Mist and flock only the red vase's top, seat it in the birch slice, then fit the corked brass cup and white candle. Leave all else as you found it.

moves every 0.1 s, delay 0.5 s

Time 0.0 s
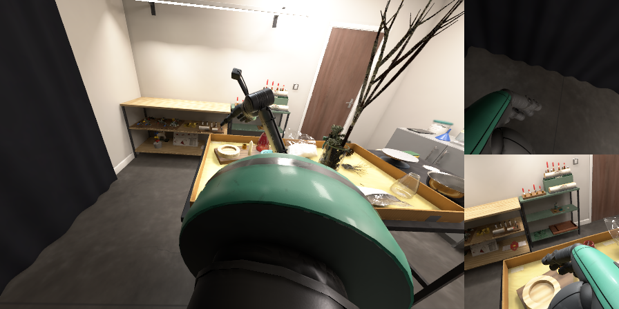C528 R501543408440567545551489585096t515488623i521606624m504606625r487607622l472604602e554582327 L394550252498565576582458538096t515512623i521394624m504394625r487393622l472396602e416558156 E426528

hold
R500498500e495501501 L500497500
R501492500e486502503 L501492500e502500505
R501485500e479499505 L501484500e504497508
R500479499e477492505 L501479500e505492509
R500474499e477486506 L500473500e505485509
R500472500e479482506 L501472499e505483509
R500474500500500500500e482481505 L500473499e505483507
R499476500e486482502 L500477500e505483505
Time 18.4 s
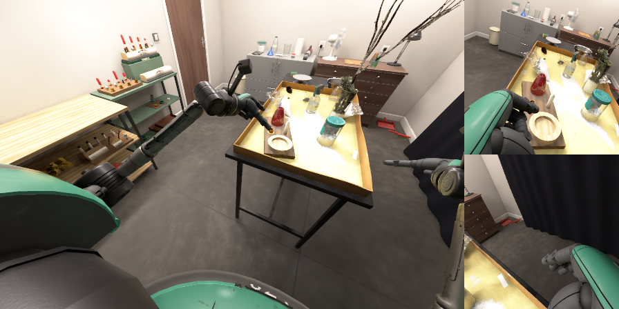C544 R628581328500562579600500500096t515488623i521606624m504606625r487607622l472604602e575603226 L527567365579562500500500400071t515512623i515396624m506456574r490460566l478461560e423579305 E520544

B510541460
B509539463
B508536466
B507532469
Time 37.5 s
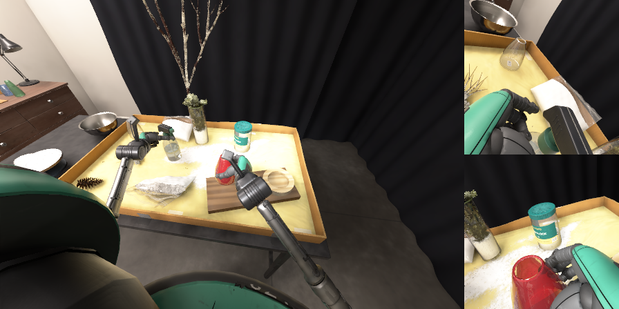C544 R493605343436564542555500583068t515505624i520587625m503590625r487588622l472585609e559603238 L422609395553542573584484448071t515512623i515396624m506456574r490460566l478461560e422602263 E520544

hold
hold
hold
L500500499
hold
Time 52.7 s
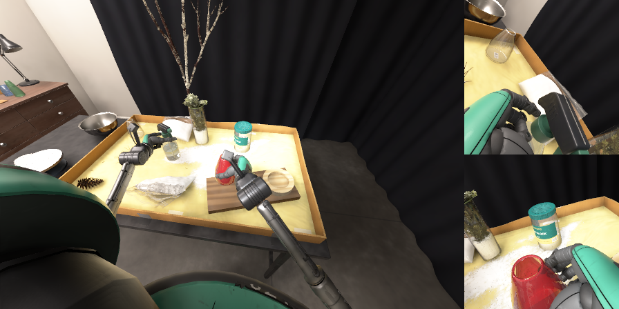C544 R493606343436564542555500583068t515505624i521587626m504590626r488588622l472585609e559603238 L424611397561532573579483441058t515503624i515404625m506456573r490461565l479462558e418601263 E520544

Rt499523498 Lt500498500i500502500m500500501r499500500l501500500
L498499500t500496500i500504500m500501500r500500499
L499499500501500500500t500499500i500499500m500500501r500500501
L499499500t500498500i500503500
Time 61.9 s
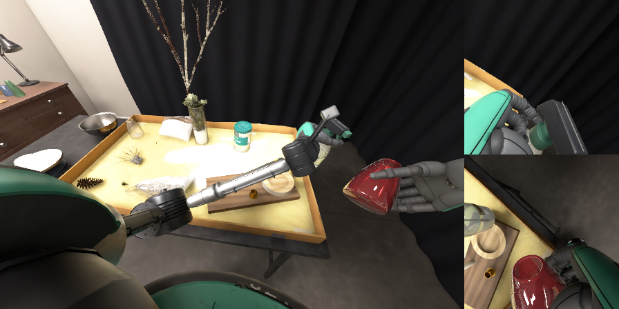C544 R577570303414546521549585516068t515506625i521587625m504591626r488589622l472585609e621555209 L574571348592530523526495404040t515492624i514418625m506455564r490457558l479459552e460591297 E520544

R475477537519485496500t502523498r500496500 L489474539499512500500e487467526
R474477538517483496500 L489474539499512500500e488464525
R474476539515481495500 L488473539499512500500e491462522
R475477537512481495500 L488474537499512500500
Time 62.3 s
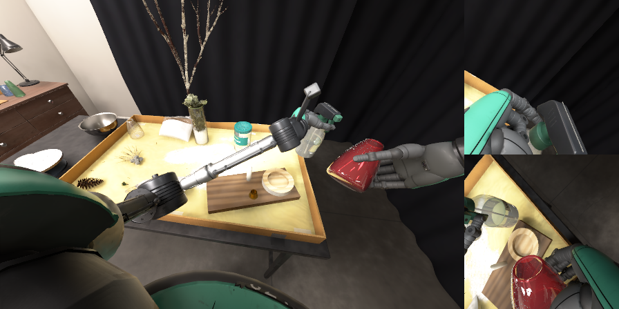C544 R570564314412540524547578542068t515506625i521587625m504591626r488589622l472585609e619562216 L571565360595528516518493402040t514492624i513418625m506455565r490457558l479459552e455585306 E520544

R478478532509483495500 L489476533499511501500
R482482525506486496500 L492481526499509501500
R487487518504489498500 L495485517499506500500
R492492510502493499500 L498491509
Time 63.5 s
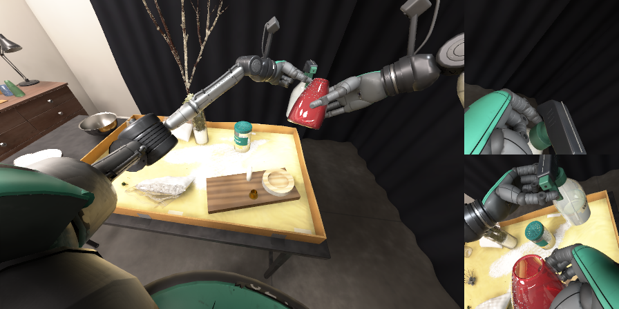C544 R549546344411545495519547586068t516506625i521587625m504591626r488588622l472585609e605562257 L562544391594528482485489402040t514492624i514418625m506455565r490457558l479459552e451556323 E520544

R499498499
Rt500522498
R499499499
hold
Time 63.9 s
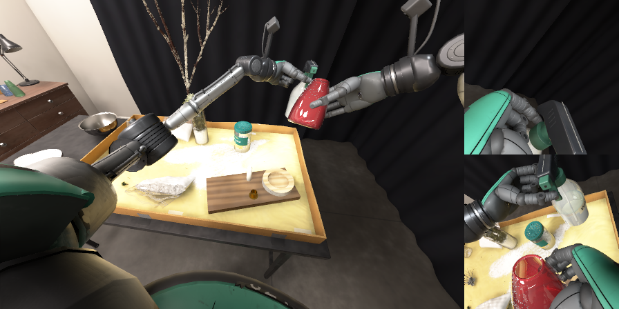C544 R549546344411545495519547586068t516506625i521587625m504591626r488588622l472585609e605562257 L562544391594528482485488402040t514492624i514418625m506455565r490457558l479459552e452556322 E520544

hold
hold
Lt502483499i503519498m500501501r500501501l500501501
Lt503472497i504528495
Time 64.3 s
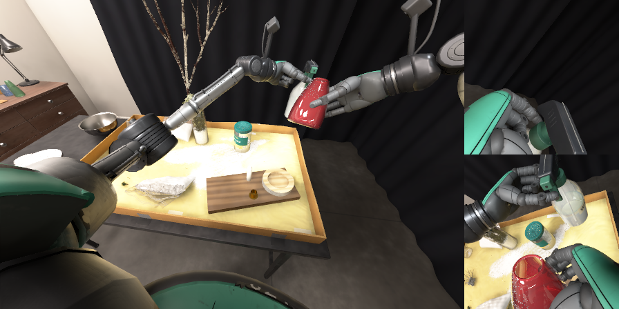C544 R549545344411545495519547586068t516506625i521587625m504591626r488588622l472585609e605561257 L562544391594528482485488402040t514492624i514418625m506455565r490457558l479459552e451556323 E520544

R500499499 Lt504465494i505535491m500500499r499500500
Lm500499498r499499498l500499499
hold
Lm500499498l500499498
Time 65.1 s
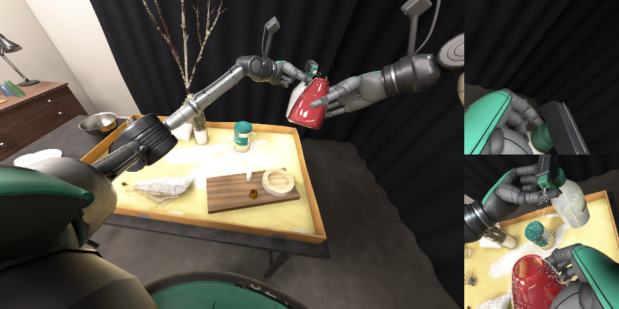C544 R549545344411545495519547586068t516506624i521587625m504591626r488588622l472585609e605561257 L562544391594528482485488402033t515487624i514423625m506456565r490458558l478459553e451556322 E520544

L499499498
hold
hold
hold
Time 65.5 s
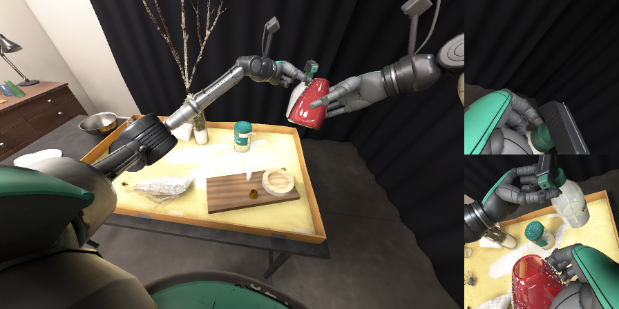C544 R549545344411545495519547586068t516506624i521587625m504591626r488588622l472585609e605561257 L562544391594528482485489402033t515487624i514423625m506455563r490457556l478458551e451556322 E520544

hold
hold
L500498499t501477496i503524495r500499499
Lt501482497i502519496
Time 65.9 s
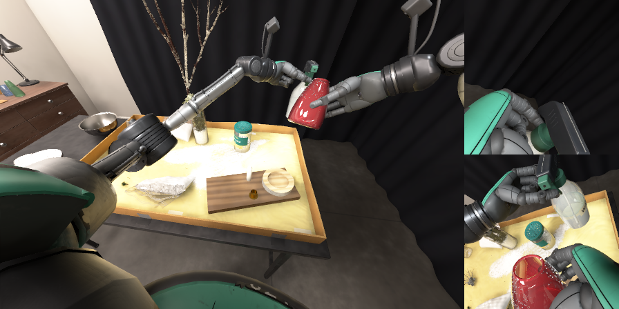C544 R549545344411545495519547586068t516506624i521587625m504591626r488588622l472585609e605561257 L562544391594528482485489402033t515487624i514423625m506455563r490457556l478458551e451556322 E520544

Lt501485498i502516497
Rt499523498i499487500m501491499r501496500 Lt501487499i502514498
Lt502488499i503513498
Lt502489499i502512499
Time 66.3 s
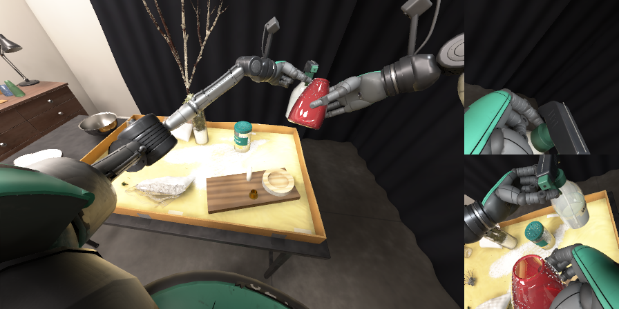C544 R549545344411545495519547586068t516506624i521587625m504591626r488588622l472585609e605561257 L562544391594528482485489402033t515487624i514423625m506455563r490457556l478458551e451556322 E520544

Lt502489499i502511499
Lt502489500i501511499
Lt502490500r500501500
Li501511499m500501501r500501501l501500501
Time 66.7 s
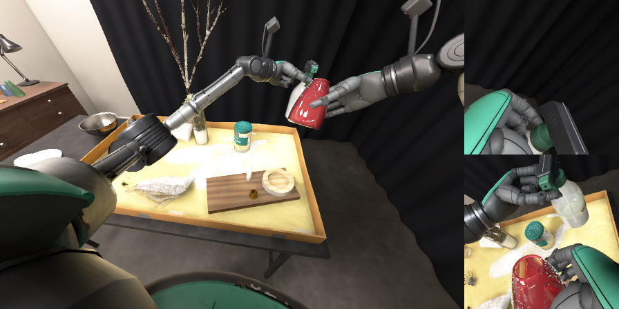C544 R549545344411545495519547586068t515506624i521587625m504591626r488588622l472585609e605561257 L562544391594528482485488402037t514490624i514421625m506455563r490456556l478458551e451556322 E520544

hold
R497500498500498500500 L499499498500502500500
R493501495500496501500 L498500496501504499500m500500501r500500501
R485504492500491503500t501523498m500492499 L497502493501507499500l500501501
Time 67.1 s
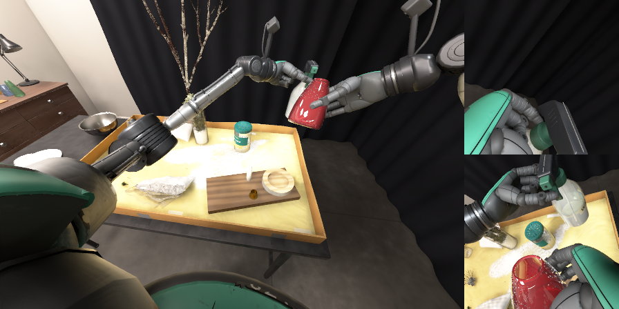C544 R549545344411545495519547586068t514506624i521587625m504591626r488588622l472585609e605561257 L562544391594528482485488402040t514491624i514419625m506455563r490456556l478458551e451556322 E520544

R477507488500487506500 L496504489502510500500i502510499
R469510484500483509500 L496506484502514500500m500500501
R462512480499480512500 L495507479502518499500
R458512478499479515500 L494507474502521499500
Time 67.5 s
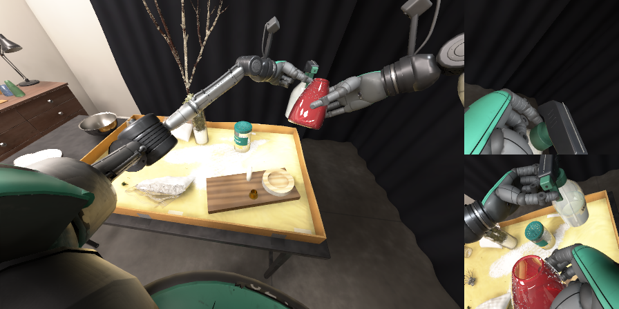C544 R548546343411545494518547586068t514506624i521587625m504591626r488588622l472585609e604562257 L562544390594528481483488402040t515492624i514419625m506456564r490457557l478458552e451557322 E520544

R456512477499481517500 L493506471502522499500
R456512477499483519500 L493506468502521498500
R456511477500484521500t502523498r500496500 L493507465502521498500
R458510479501487522500 L494506466501520499500
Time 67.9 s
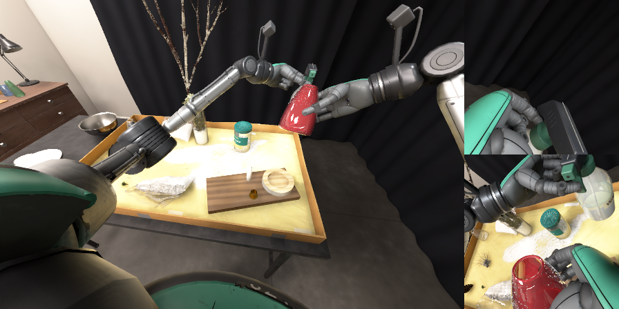C544 R540548339410538480501548588068t515506624i521587625m504591625r488588622l472585609e602566258 L561546386591528470471491405040t515492624i514419625m506455565r490457558l478459552e450558322 E520544

R463508482502490520500 L494504469501517499500
R471506487502493516500 L494503475501513499500
R480504491501496511500 L495502482501509499500
R488502494501498507500 L497501489500506500500
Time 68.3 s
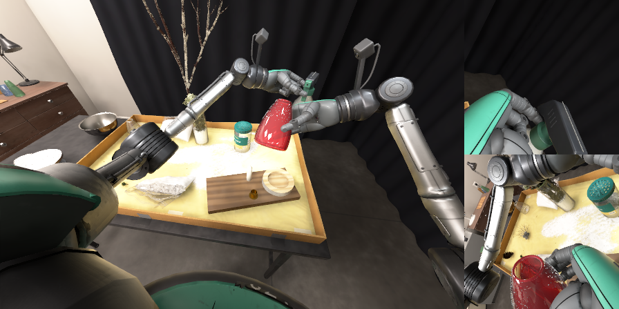C544 R523552329412518455467545583068t515506624i521587625m504591625r488588622l472585609e593576258 L558549374579528446446493416040t515492624i514418625m506455565r490458558l478459552e451562320 E520544

Le498498501
R499500499
hold
hold
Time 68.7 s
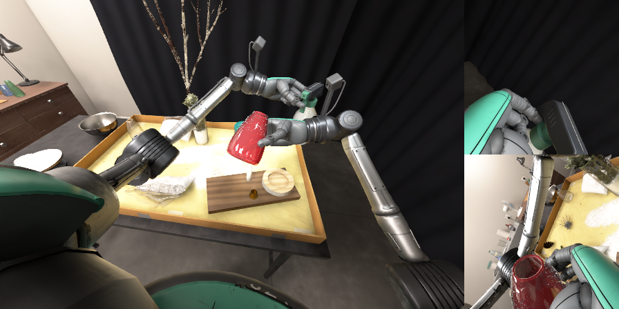C544 R509555322419496442444531577068t515506624i521587625m504591625r488588622l472585609e581587256 L555552361565528430428496431040t515492625i514418625m506455565r490458558l478459552e451565319 E520544

L500499499
hold
hold
hold
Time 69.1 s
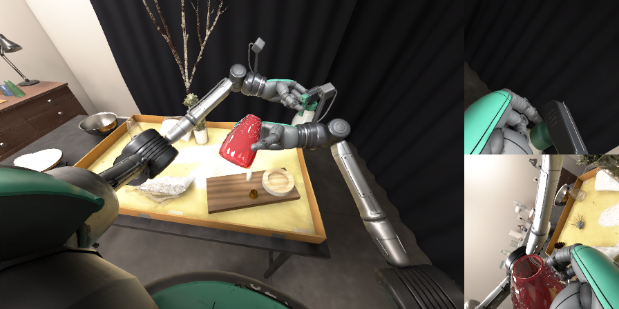C544 R506556320420491440440527576068t515506624i521587625m504591625r488588622l472585609e578589255 L554552359562528426424496435040t515492625i514418625m506455565r490458558l478459552e451564319 E520544

hold
Lt500487499i501514499m500500501r500501501l501500501
Lt501477497i502523496
Lt502467494i504533492
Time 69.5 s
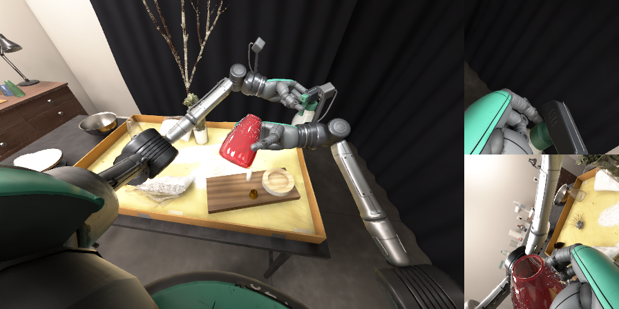C544 R506556320420491440440527576068t515506624i521587625m504591625r487588622l472585609e579589255 L554552359562528426424496435040t515492625i514418625m506455565r490458558l478459552e451564319 E520544

Lt503466493i505534491m500500498r500499498l500499499
Lt503468494l500499498
Lm500500497
Lr500499499
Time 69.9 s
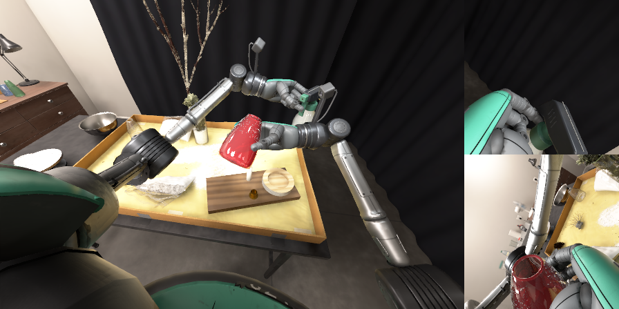C544 R506556320420491440440527576068t515506624i521587625m504591625r488588622l472585609e579589255 L554552359562528426424496435040t515492624i514419625m506455565r490458558l478459553e451564319 E520544

hold
hold
Lt503475495i504525494r500500499
Lt502479497i503521496
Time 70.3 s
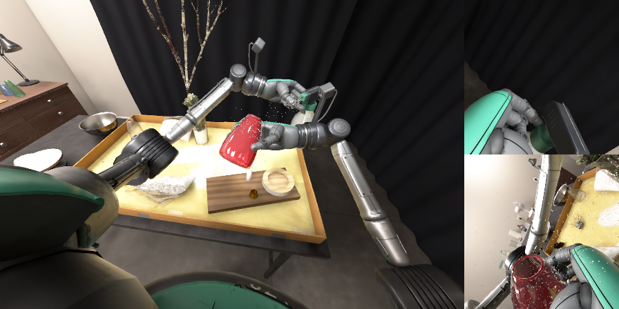C544 R506556320420491440440527576068t515506624i521587625m504591625r488588622l472585609e579589255 L554552359562528426424496435033t514487624i514423625m506455565r490458557l478459552e451564319 E520544

Lt502482498i503518497
Lt501484498i502517497
Lt501485499i502516498
Lt501485499i502515498
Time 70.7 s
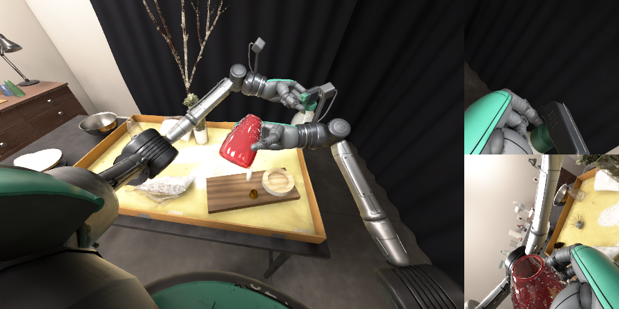C544 R506556320420491440440527576068t515506624i521587625m504591625r488588622l472585609e579589255 L554552359562528426424496435033t514487624i514423625m506455563r490457557l478458551e451565319 E520544

Lt502486499i503515498
Li503514498
hold
Lt501486499
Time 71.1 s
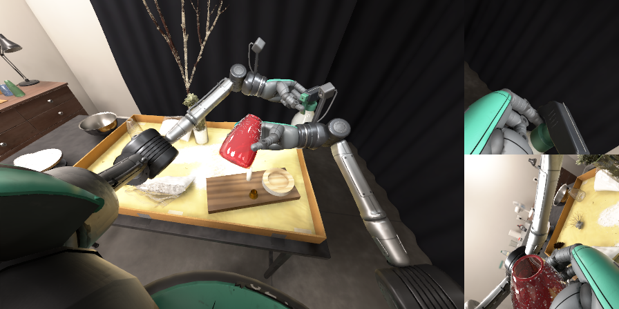C544 R506556320420491440440527576068t515506624i521587625m504591625r488588622l472585609e579589255 L554552359562528426424496435035t514489624i514422625m506455563r490457556l478458551e451565319 E520544

Rt500523498i500487499
L497500500500499499500i501514498
L487503502500495500500
L475507505500490500500
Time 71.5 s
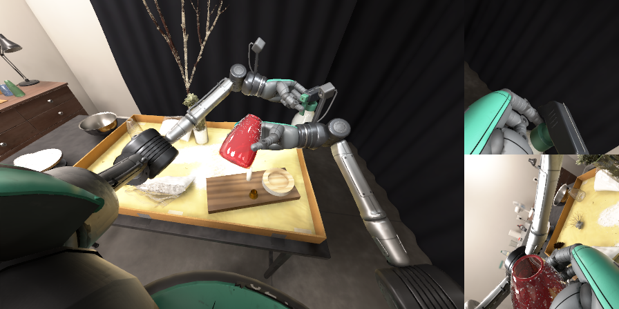C544 R506556320420491440440527576068t515506624i521587625m504591625r488588622l472585609e579589255 L554552359562528426424496435038t515490625i515420626m506455563r490457556l478458551e451564319 E520544

L460511509500483500500
L449514511499479500500
L443516512499477500500
L443516512499477500500e438505472
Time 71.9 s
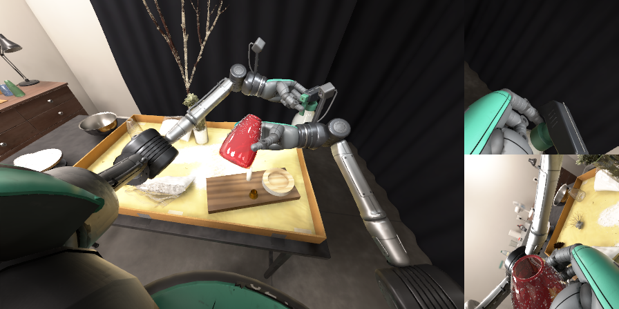C544 R506556320420491440440527576068t515506624i521587625m504591625r488588622l472585609e578589255 L553552359562527427425496434038t514490625i514420625m506455563r490457556l478458551e448566319 E520544

L444517511499476500500e440498470
L445517511499476500500e444492468
L446517511499476500500e448486468
L445516512499477500500
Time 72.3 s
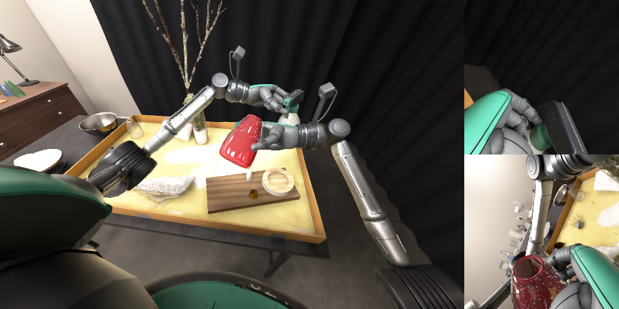C544 R506556320420491440440527576068t515506624i521587625m504591625r488588622l472585609e578589255 L540557363576528441440495420038t514490625i514420625m506455563r490457556l478458551e433571314 E520544

L445517512499477500500
L446517511499476500500
L448516510499476500500e476492469
R500499499 L449516511499477500500e488515465
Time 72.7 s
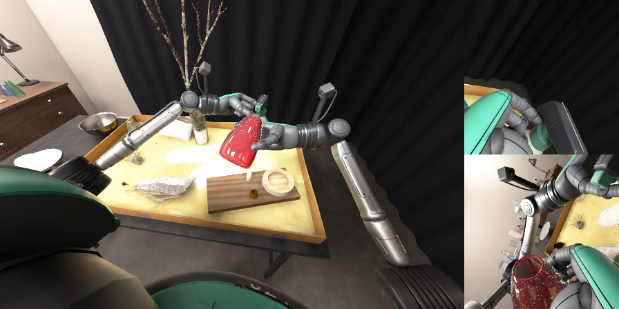C544 R506556320420491440441527576068t515506624i521587625m504591625r488588622l472585609e579589255 L518564369591527469469493405038t514490625i514420625m506455563r490457556l478458551e409572302 E520544

L447517513499476500500e500534462
L445518514499475500500e508543461
L445518513499474500500e516545463
L445519513499474500500
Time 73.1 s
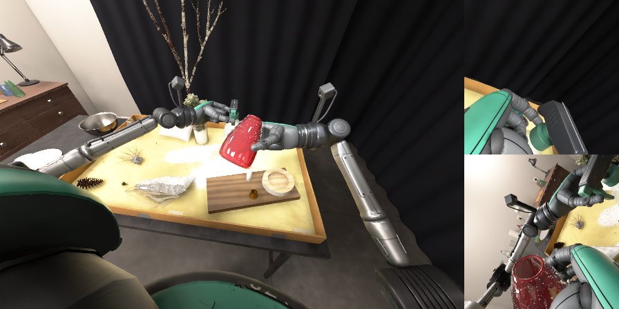C544 R506556320420491440441527576068t515506624i521587625m504591625r488588622l472585609e579589255 L494572375596527503506492401038t514490625i514420625m506455563r490457556l478458551e389562287 E520544

L445518513499474500500
L445519513498475500500
L446519514498475500500
L447519514498474500500e533529490
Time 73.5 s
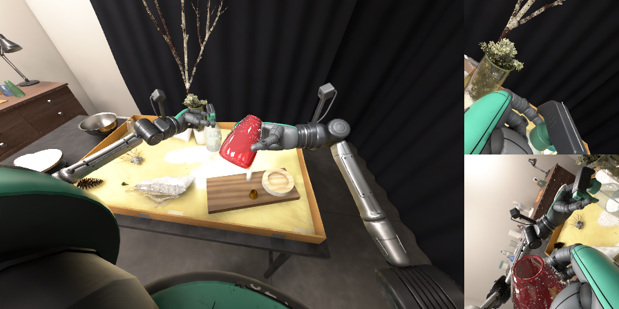C544 R506556320420491440441527576068t515506624i521587625m504591625r488588622l472585609e579589255 L476578381592528529533491406038t514490625i514420625m506455563r490457556l478458551e389572276 E520544

L448519514498474500500e534526496
L451520513498476500500e534522500
L460522511499480500500e531518502
L472524507499485500500
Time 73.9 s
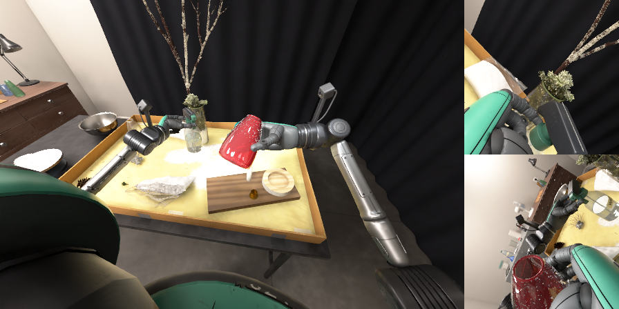C544 R506556320420491440441527576068t515506624i521587625m504591625r488588622l472585609e579589255 L454585387577528558562489422038t514490625i514420625m506455563r490457556l478458551e398587264 E520544

L486524504
L496521501
L501512500
L501505499500499500500
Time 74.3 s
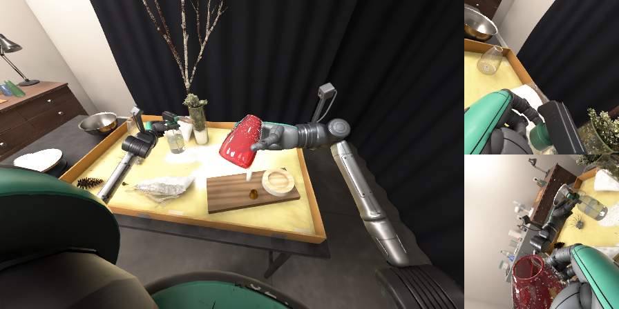C544 R506556320420491440441527576068t515506624i521587625m504591625r488588622l472585609e579589255 L432592393554530579584488447038t514490625i514419625m506455563r490457556l478458551e410596262 E520544

hold
hold
hold
hold
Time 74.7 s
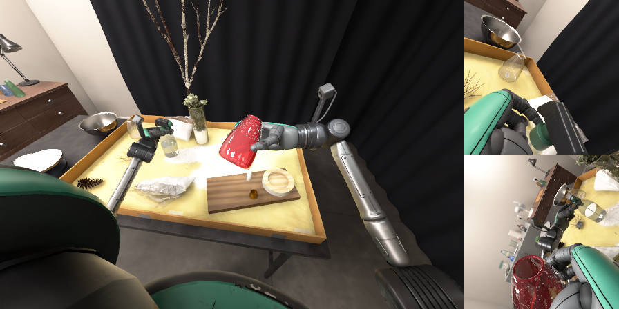C544 R506556320420491440440527576068t515506624i521587625m504591625r488588622l472585609e579589255 L424601396543530585590488458038t514490625i514419625m506455563r490457556l478458551e417600262 E520544

hold
hold
hold
L501505499501503501500
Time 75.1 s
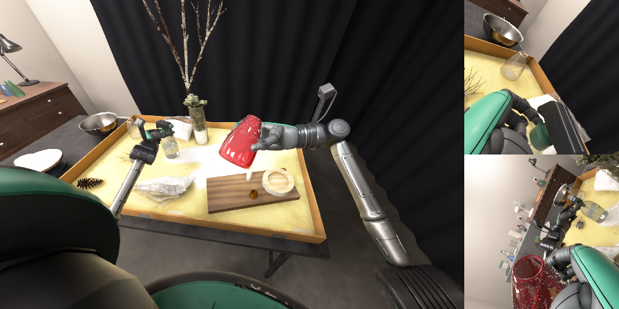C544 R506556320420491440440527576068t515506624i521587625m504591625r488588622l472585609e579589255 L424603396542530585591488459038t514490625i514419625m506455563r490457556l478458551e418601262 E520544

L501512498503505501500
L501515497
L500511498
L500506499
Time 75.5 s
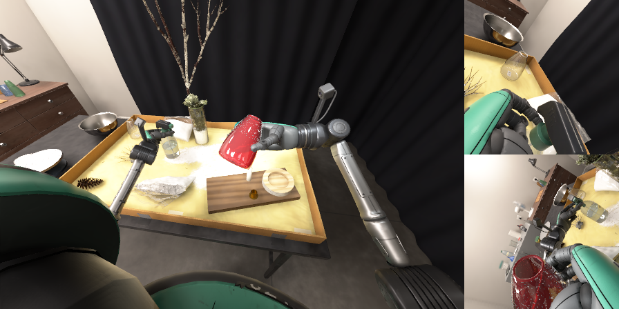C544 R506556320420491440440527576068t515506624i521587625m504591625r488588622l472585609e579589255 L424603396542530585591488459038t514490625i514419625m506455563r490457556l478458551e418601262 E520544

hold
L501500499
Rt502523498m500492499
hold
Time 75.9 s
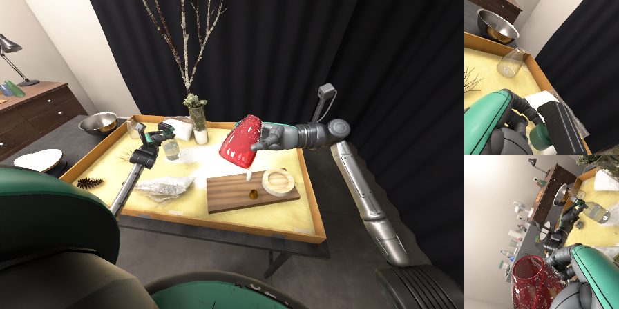C544 R506556320420491440441527576068t515506624i521587625m504591625r488588622l472585609e579589255 L425607395546529584589490455038t514490625i514419625m506455563r490457556l478458551e418601260 E520544

Lt500493500i501507500
Lt499500500i499500500
Lt500501500i500499500
Lt499501500i500499500
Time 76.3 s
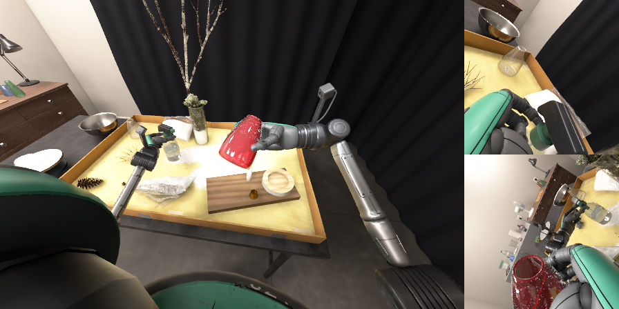C544 R506556320420491440440527576068t515506624i521587625m504591625r488588622l472585609e579589255 L425608395546528584589490455038t514490625i514419625m506455563r490457556l478458551e419601260 E520544

L500502500t500502500i501499500
L500505500t499503500i500498500
L500507500t500507500i500490500m500501505r500500503l500501503
L500508500t500512500i501483499m500500506r500501504
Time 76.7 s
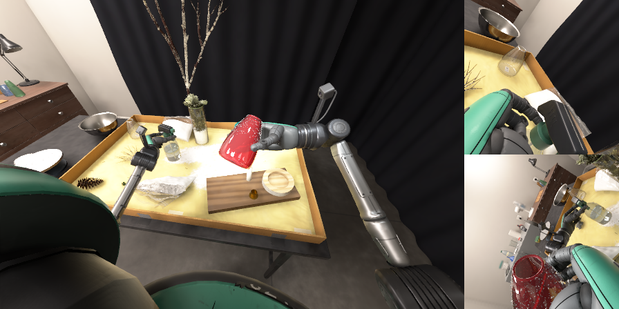C544 R506556320420491440440527576068t516506624i521587625m504590625r488588622l472585609e579589255 L425608395546528584589490455040t515492625i514418626m506455563r490457556l478458551e419601260 E520544

Rt500523498 L500506500t501515499i502482498m500500507r500504505l501502506
L499503501t501512498i501488498m500500506r500502505
L498500501i500495499m500501505r500500504l500500503
L497499501r500499503l500500502
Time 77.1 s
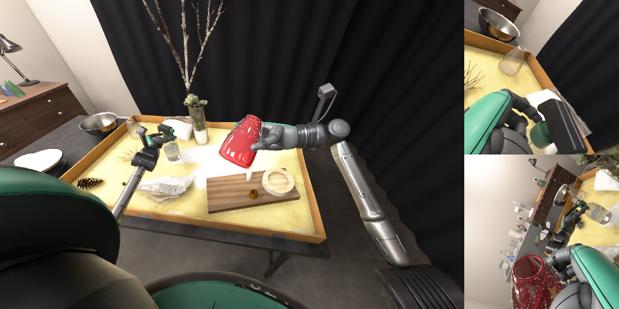C544 R506556320420491440440527576068t516506624i521587625m504590625r488588622l472585609e579589255 L425609395546529584589490455044t515494625i514415625m506455563r490457556l478458551e419601260 E520544

Li500501500r500500502
hold
L500500500r500501501l500500501
hold
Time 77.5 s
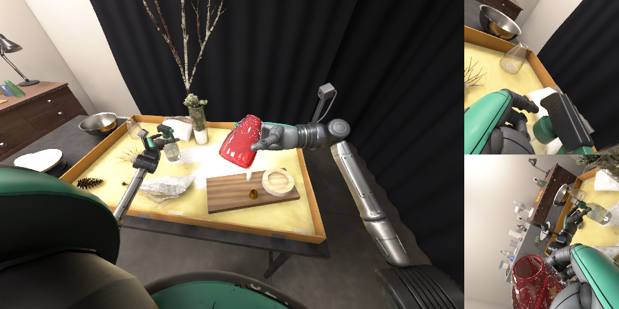C544 R506556320420491440440527576068t516506624i521587625m504590625r488588622l472585609e579589255 L425612395546529584589490455070t515510624i515395624m506456571r490460562l479461557e420602260 E520544

Lr500500501
hold
hold
hold
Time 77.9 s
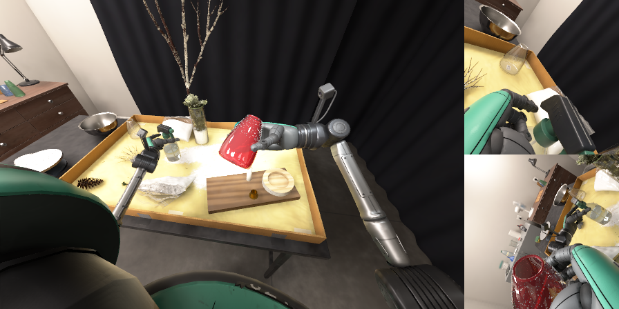C544 R506556320420491440440527576068t515506624i521587625m504590625r488588622l472585609e579589255 L424611396546529584589490455072t515513623i515395623m506457574r490460565l478461559e420601260 E520544

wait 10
Rt499523498r501496500
hold
hold
hold
hold
hold
hold
hold
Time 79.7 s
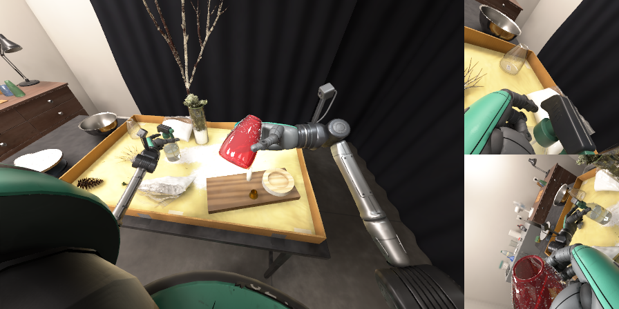C544 R506556320420491440440527576068t515505624i521587625m504591625r488588622l472585609e579589255 L424611396546529584589490455072t515513623i515395623m506457574r490460566l478461560e420601260 E520544

hold
hold
Rt502523499i500488500
hold
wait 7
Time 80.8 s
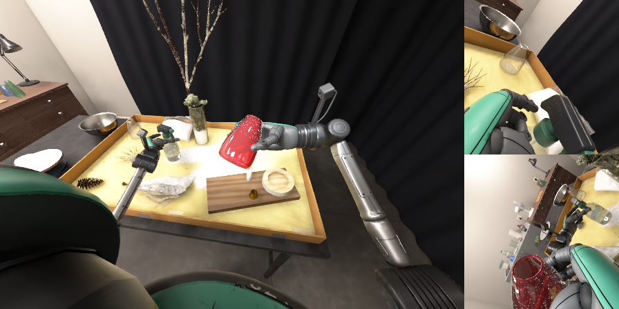C544 R506556320420491440440527576068t515505625i521587625m504590625r488588622l472585609e579589255 L424611396546529584589490455072t515513623i515395623m506457574r490460566l478461560e420601260 E520544

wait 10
L495497492e490497492
L489494484
L485491476
L485489473
L487486468501502499500
L493481467502505497500
L510472477503511494500
L527464490505517491500e462471494
L538461499506520489500e460468507
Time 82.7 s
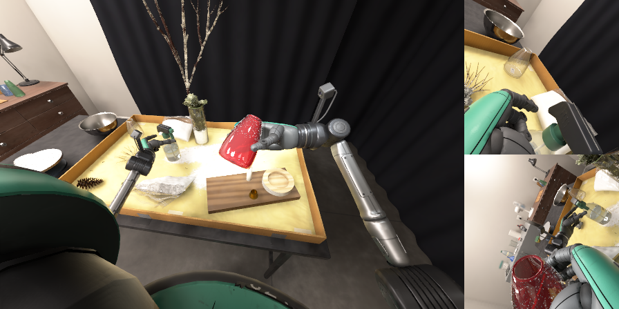C544 R506556320420491440440527576068t515505625i521587625m504590625r488588622l472585609e579589255 L420609390546529584589490455072t515513623i515395623m506457574r490460566l478461560e415600255 E520544

L541461501507521489500e463467513
L542461502507521489500e467466519
L543461502507521489500
L545464504506521490500
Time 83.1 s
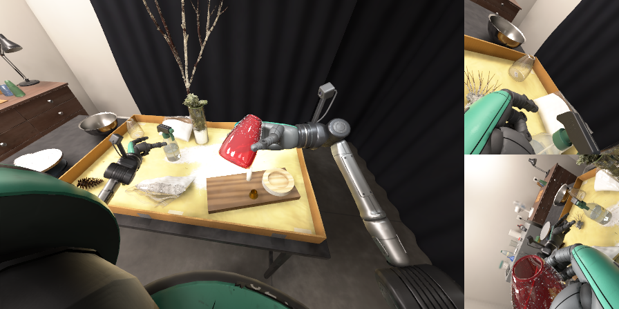C544 R506556320420491440440527576068t515505625i521587625m504590625r488588622l472585609e579589255 L419602379552525581585488449072t515513623i515395623m506457574r490460566l478461560e406594243 E520544

L547469507506522491500
L551478513506521495500
L552490518505519499500
L548507523503515504500
